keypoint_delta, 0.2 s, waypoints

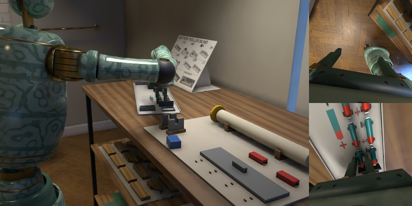R 28 417 1375, 0 100 0, 100 0 9, 23. L -630 314 1581, 0 100 0, 81 0 -59, 110. Base. Camera 442, 0 30 95, 100 1 0

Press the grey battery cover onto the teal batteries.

R500485499501499500501499499 L500500500 B500500500
